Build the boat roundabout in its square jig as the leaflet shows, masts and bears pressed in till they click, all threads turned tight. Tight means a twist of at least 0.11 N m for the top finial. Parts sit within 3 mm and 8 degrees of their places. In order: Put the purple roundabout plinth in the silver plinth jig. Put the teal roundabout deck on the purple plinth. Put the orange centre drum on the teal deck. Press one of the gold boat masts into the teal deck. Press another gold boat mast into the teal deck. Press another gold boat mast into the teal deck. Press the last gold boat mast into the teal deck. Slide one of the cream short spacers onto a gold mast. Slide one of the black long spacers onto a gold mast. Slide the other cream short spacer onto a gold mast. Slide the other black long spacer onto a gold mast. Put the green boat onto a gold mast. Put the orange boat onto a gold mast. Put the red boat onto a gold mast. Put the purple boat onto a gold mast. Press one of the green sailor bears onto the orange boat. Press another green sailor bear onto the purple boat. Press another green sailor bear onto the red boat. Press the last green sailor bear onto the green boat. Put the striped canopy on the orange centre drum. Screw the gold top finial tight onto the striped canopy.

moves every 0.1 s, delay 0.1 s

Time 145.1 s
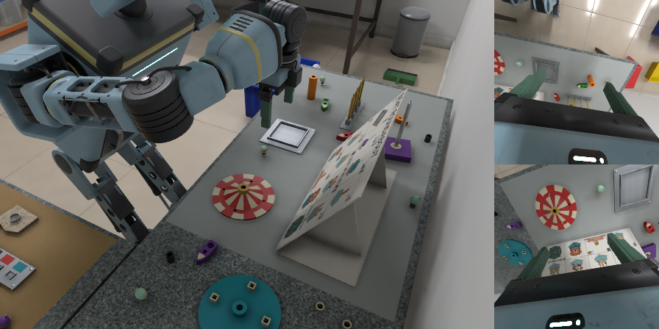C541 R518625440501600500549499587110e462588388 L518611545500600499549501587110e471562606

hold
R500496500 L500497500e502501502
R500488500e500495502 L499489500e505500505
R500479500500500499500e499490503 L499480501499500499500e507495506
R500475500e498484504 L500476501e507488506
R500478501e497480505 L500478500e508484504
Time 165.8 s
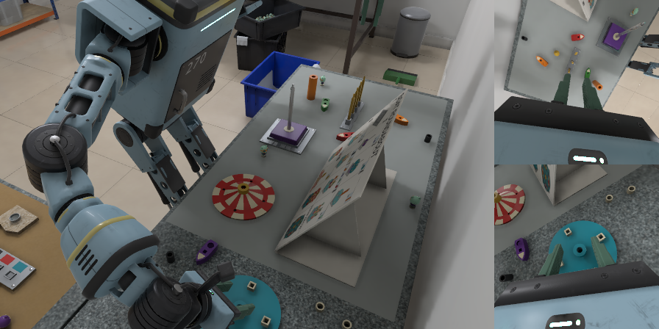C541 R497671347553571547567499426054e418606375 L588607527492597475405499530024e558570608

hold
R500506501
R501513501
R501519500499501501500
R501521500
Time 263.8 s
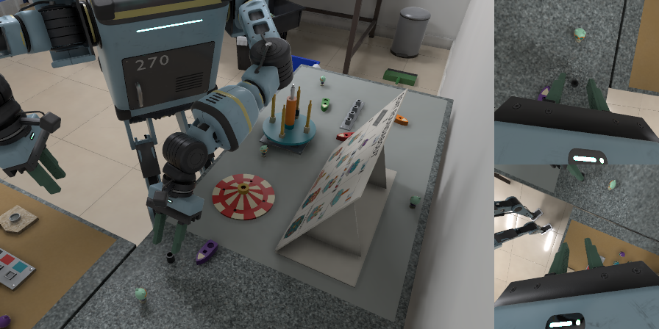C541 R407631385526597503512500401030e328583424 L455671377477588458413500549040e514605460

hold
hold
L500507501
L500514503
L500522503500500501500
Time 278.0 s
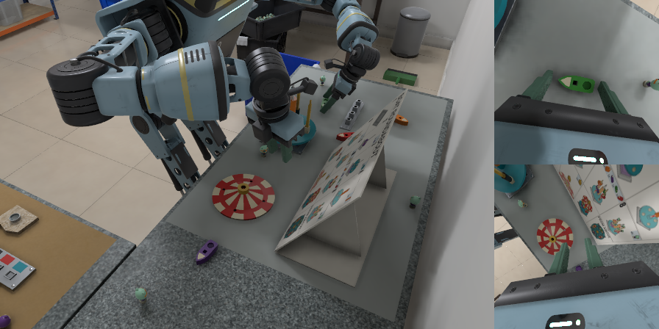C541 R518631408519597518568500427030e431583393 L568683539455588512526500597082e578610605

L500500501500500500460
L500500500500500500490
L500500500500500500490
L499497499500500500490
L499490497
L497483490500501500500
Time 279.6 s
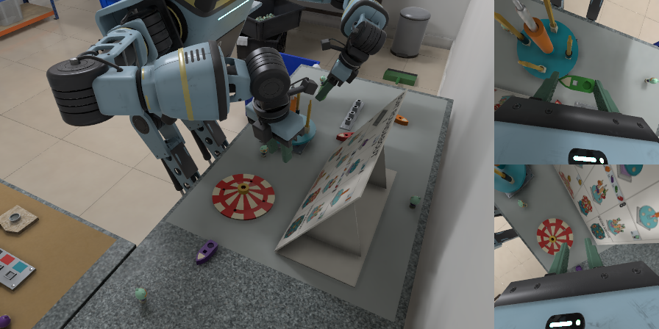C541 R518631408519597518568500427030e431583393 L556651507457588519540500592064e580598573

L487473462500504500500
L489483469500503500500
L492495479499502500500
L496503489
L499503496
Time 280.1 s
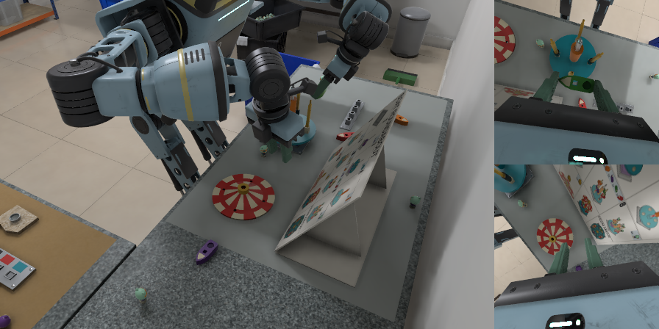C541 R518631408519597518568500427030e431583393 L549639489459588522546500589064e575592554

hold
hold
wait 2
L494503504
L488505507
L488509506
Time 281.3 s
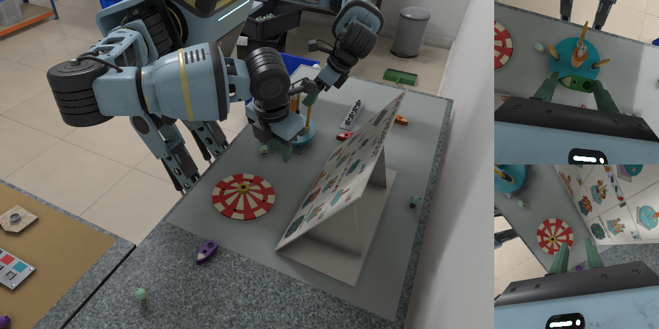C541 R518631408519597518568500427030e431583393 L545646491458588521547501588064e576596556

L500516500
L500519500
L500524500
L500528500
L500528500e498511499
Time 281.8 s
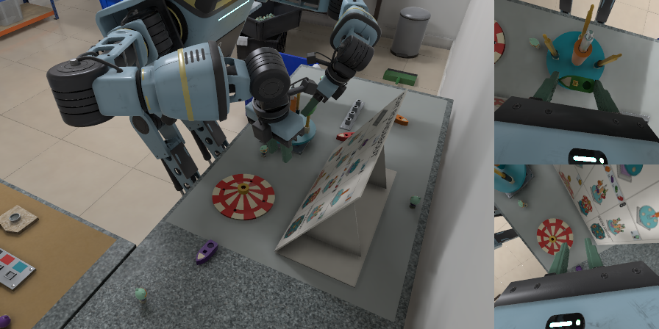C541 R518631408519597518568500427030e431583393 L545656491458588521547501588064e575601556

L499526500
L500519500
L500512501
L500505500
hold
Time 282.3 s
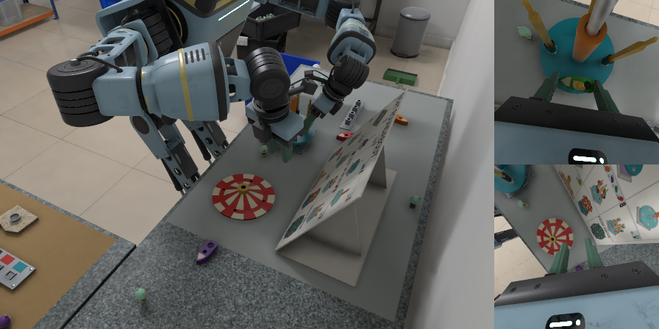C541 R518631408519597518568500427030e431583393 L545668491458588521547501588064e574607555

hold
hold
L500500500500500500512
hold
hold
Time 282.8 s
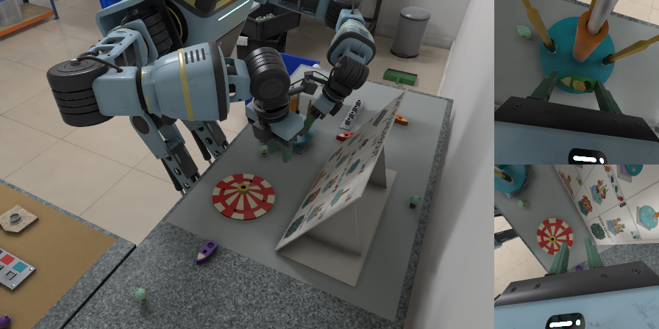C541 R518631408519597518568500427030e431583393 L545668491458588521547501588076e574607555

hold
L500497500
L500490500
L507485502500498499500
L520484506499494497500
L533489510498488495500
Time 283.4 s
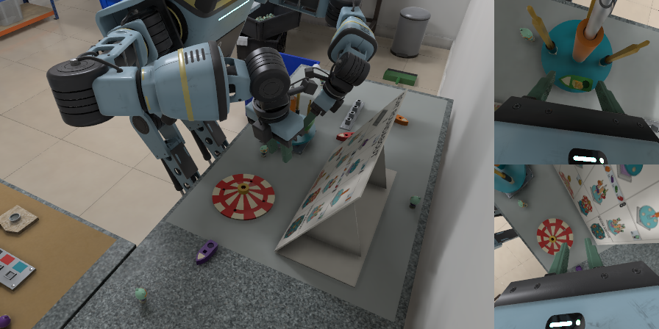C541 R518631408519597518568500427030e431583393 L546664491458589521546501589076e575605556

L543496513498482494500
L548502514498479492509
L550506514498478491500
L550507514499478491500
L550508515500478491500e504494522
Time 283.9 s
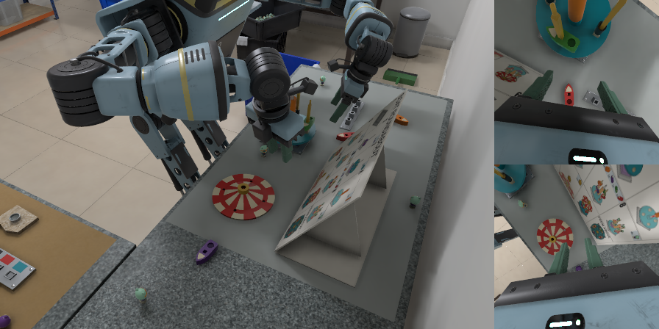C541 R518631408519597518568500427030e431583393 L568663497466594505515500599085e580601571

L550508515500479491500
L550507516501479491500
L550508516502478491500
L550508516503478491500
L550508517503478491500
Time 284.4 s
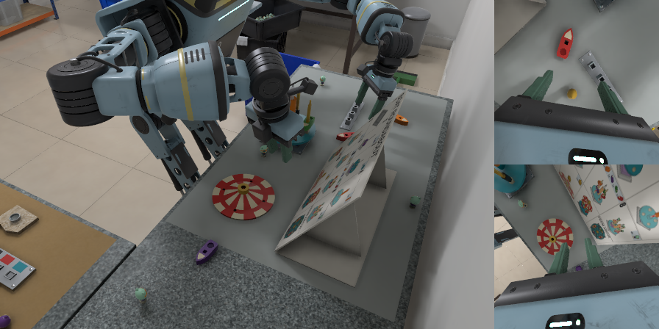C541 R518631408519597518568500427030e431583393 L595667506481598495475500597085e581600580

L550507517504478491500
L547507517505480492500
L543506515504482493500
L534505512503486495500
L524504508502492497500
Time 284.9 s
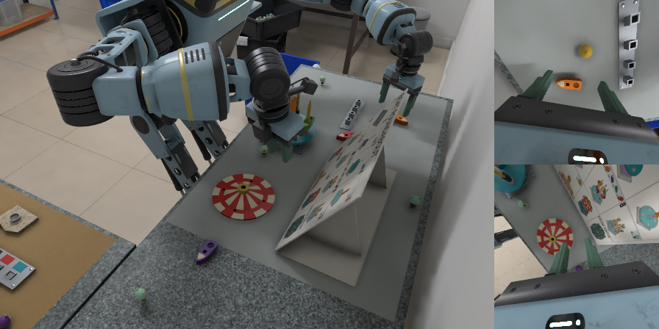C541 R518631408519597518568500427030e431583393 L621671514497600498440500580085e581600579

L513502504
L505501502501499499500
L501500500
hold
hold
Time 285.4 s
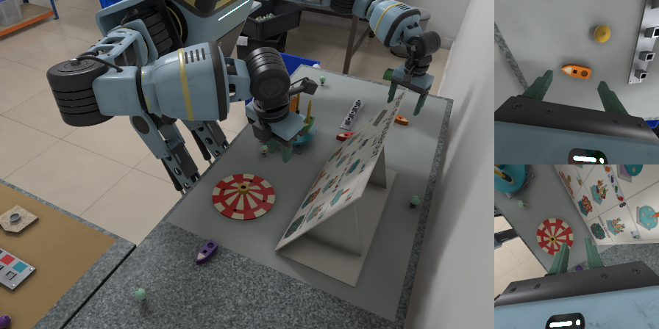C541 R518631408519597518568500427030e431583393 L628672517500600501434499575085e580601575

hold
L500506499
L500513499499500500500
L500521499
L500524500
L500520500
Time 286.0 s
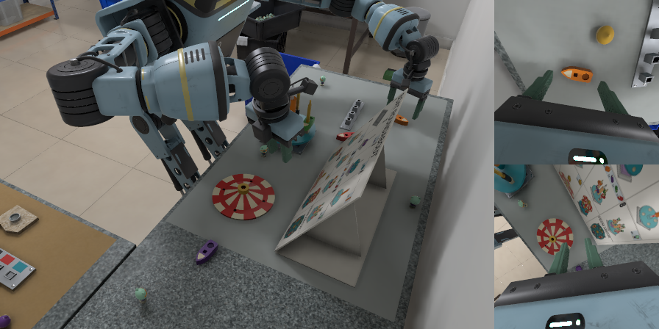C541 R518631408519597518568500427030e431583393 L628677517500600500434500575085e580604574

L500513500
L500506500
hold
hold
L500500500500500500460
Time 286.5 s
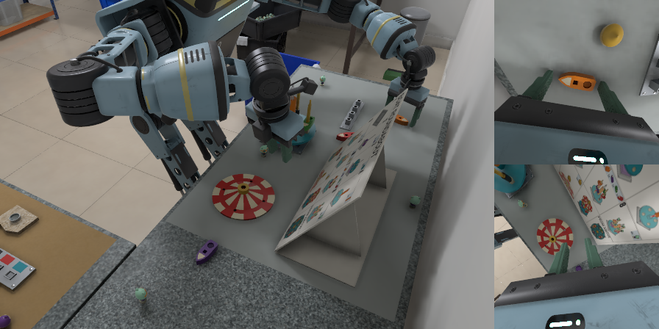C541 R518631408519597518568500427030e431583393 L628683517500600500434500575085e579608573

L500500500500500500460
L500500500500500500460
L500500500500500500460
L500499500500500500490
L497494500500499500490
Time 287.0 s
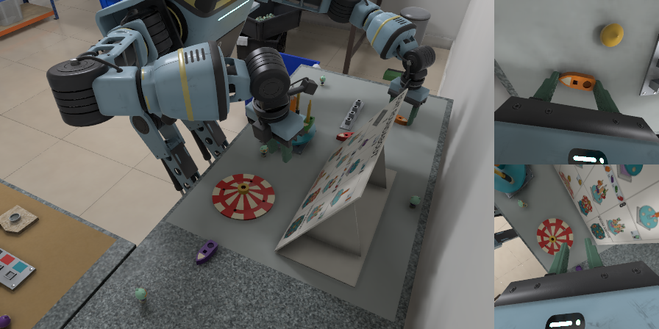C541 R518631408519597518568500427030e431583393 L628683517500600500434500575064e579608573

L493488499500499500490
L481484499500498500500
L468482499500497500500e505482524
L458480499500496501500e503479527
L453478498499494501500
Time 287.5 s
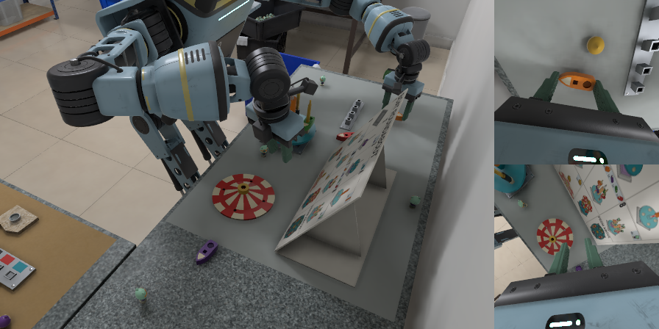C541 R518631408519597518568500427030e431583393 L620677516501600500431500573064e581602580

L450476498499493501500
L449476498500494501500
L450476498500494501500
L450476498500494501500
L450476498500494500500
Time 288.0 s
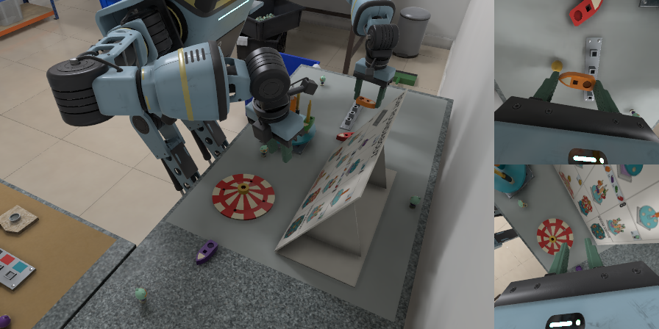C541 R518631408519597518568500427030e431583393 L594665516500600499424501565064e581594590

L449476497500494500500e499484498
L450476498500493501500e499483495
L450477498500493501500
L450478498500494501500
L450476497500494501500
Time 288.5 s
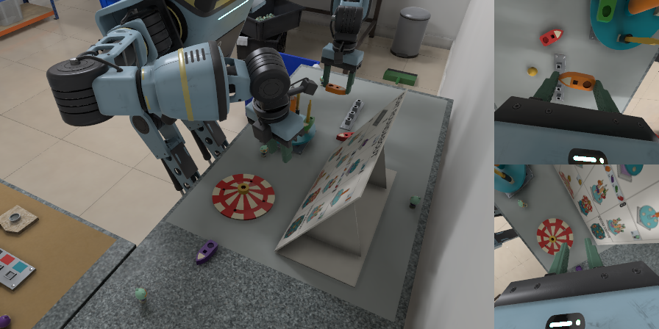C541 R518631408519597518568501427030e431583393 L567652515500600499417501555064e581586590

L453478498500494501500
L458480498500495501500e497483483
L469485499
L480490499500499500500
L490496500
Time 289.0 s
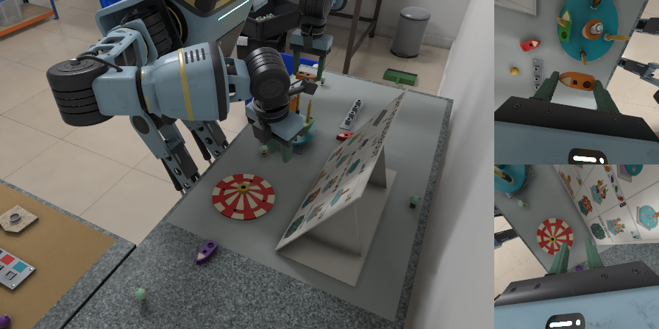C541 R518631408519597518568500427030e431583393 L544641514500600499412500548064e580578582

L497499500
hold
hold
L500500500
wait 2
L497503494
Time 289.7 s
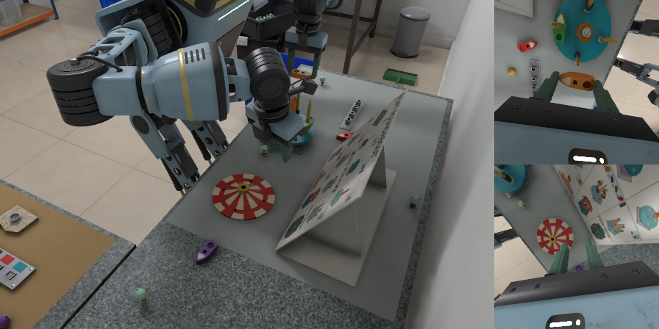C541 R518631408519597518568500427030e431583393 L541640514500600499412500547064e580577581

L494507488501500500500
L494511488
L496513492
L498513497
L499512500
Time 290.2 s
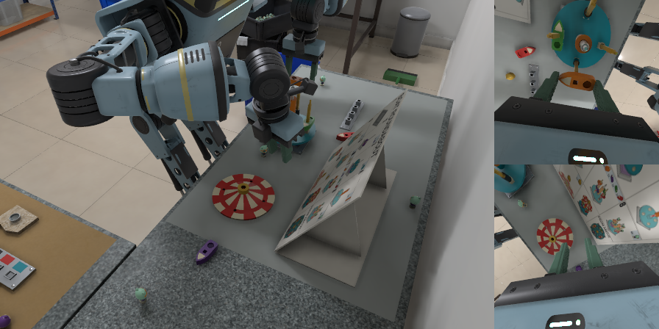C541 R518631408519597518568500427030e431583393 L539644510500600501412500547064e579579575

L499512500
L500513500
L500514500
L500516500
L500521500
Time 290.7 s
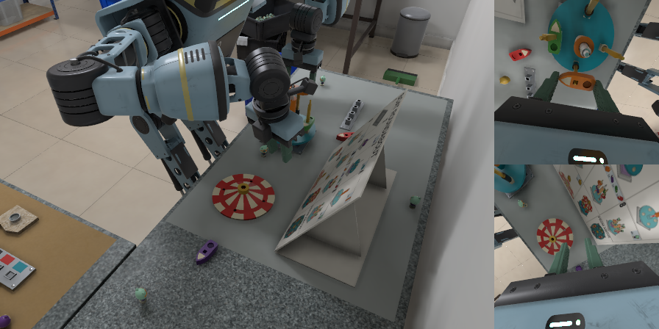C541 R518631408519597518568500427030e431583393 L539651510500600500412500547064e580584574

L500525501
L499524501e500510496
L499521500e500508496
L500514500500500499500e500507497
L500509500
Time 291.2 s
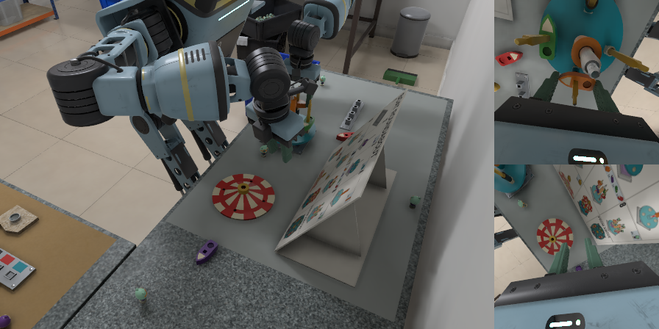C541 R518631408519597518568500427030e431583393 L539663510500600500412500547064e580590572

L500505500
hold
hold
L500501500500500500512
hold
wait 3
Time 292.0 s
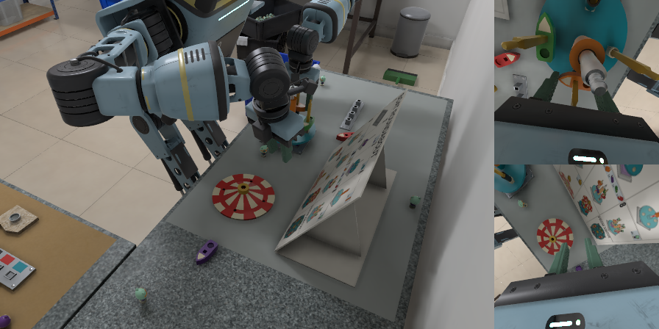C541 R518631408519597518568500427030e431583393 L539666510501600500412500547064e580591572

hold
R502500503 L502496501
R506501509500499500500 L503489502
R512503517499497501500 L509485508499501501500
R518504524499495501500 L519484517498502501500
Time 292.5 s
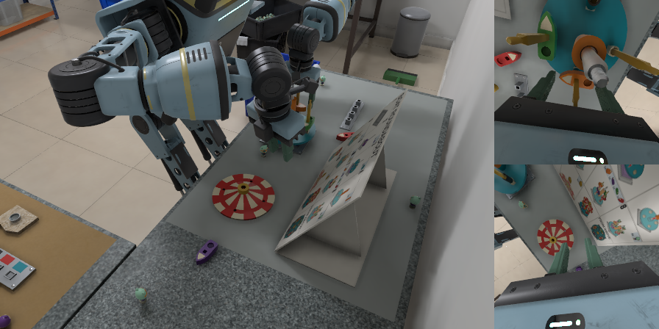C541 R519631410519597518569500428030e432583393 L539664510501600500412501547076e580590573

R524505532498492501540 L529483526497503502500
R527506538498490502540e541490502 L535481532496503503500
R529507541498489503540e547489506 L537480534496504503500
R530507541497490502537e550489510 L538479533496504502500
R530508540497489502500e550493513 L537479534496504503500
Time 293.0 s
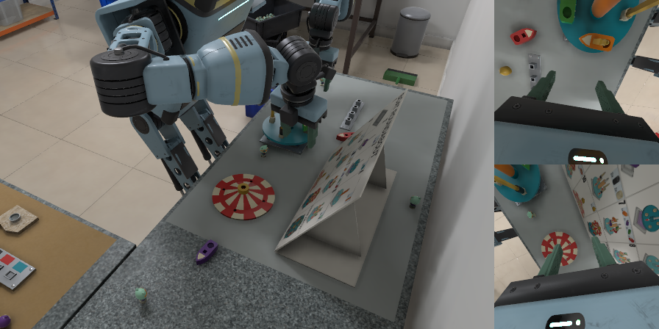C541 R532634427513598517579501439063e452579394 L554654524497600494415500552076e580586599

R530506540497489501500e549495516 L538478534496504503500
R530506541498489501500e547495519 L538479534496504503500
R530507541497489501500 L537479534497504503500
R530507540497489501500 L537480534497504503500
R530508540497489501500 L537480534496504503500
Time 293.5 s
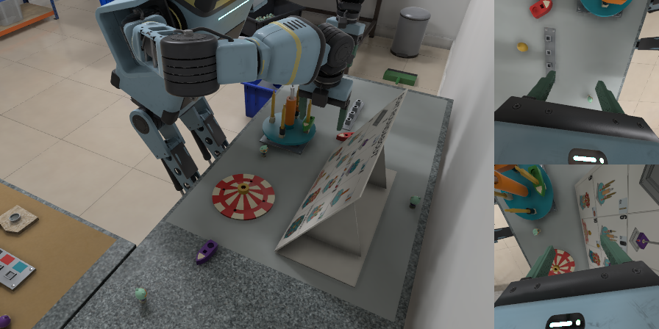C541 R548637450506599513590500456086e478575404 L574642542490599486419500558076e571585626

R530506540497489501500 L536480532496504503500
R530506541497489501500e541501536 L534481530497504503500
R530508540497489500500e539502539 L528485525498503502500
R530510539497489500500e536505541 L520489518
R529515538497489500500 L511493511
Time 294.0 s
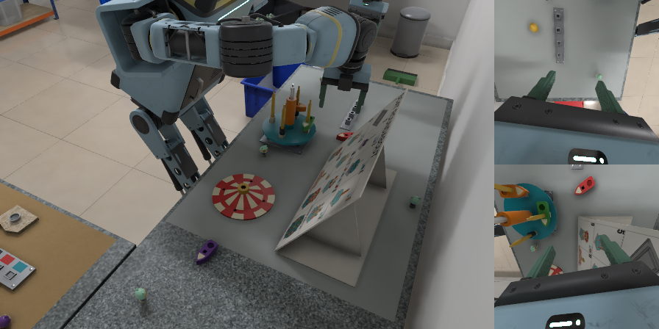C541 R564642472502600508597501476086e501577422 L593632558484597480423500564076e564586636

R527523536497489500500 L504497504500500500500
R523532531497489500500
R519539525497489500500
R514543517497490499500
R509543510497492499500
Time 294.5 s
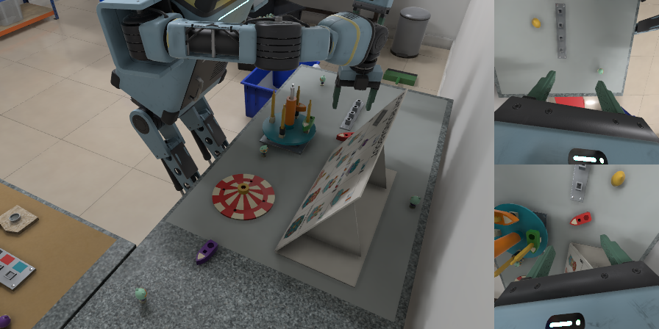C541 R577655490499600503600501496086e516586444 L596630561483597480423500564076e564586637

R504536505498495499500
R502526502
R501515500
hold
hold
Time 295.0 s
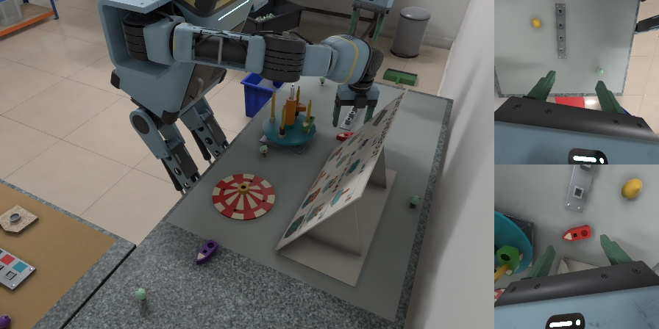C541 R580672493500600500600500504086e519596451 L596630561484597480423500564076e564586637

hold
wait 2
R499506501
R499514502
R499521502
R500523501
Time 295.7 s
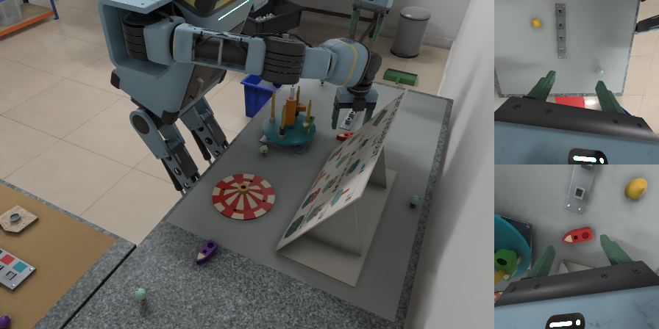C541 R580675493500600500600500504086e519598451 L595630561484597480423500564076e564586637

R500520500
R500513500
R500506500
hold
hold
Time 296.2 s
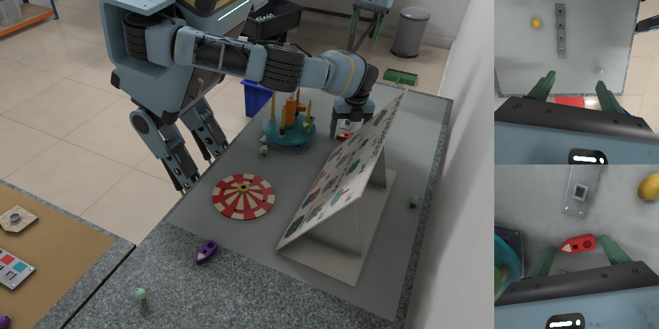C541 R580683493500600500600500504086e519604453 L595630561484597480423500564076e564586637

R500500500500500500460
R500500500500500500460
R500500500500500500460
R500500500500500500460
R500499500500500500490
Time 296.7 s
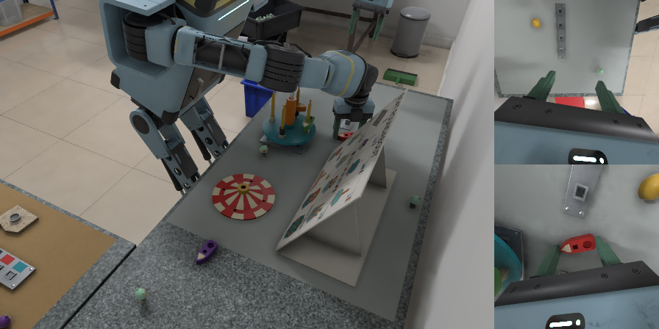C541 R580683493500600500600500504064e519604453 L595630561484597480423500564076e564586637

R500493500500500500490
R500485500500500500490
R501474500
R500465500
R499457499500503501500e499472494
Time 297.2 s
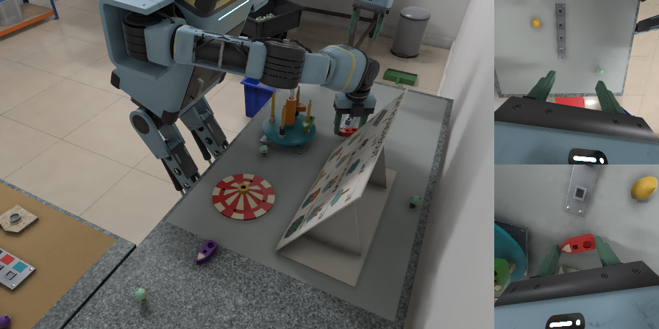C541 R580677493500600500600500504064e519600452 L596630561484597480423500564076e564586637

R498452499500506501500e498469494
R494450498500509500500e495469489
R487452497500510500500e492469485
R478457493500511501500e487468479 L500500500
R469463491500511501500e483472473
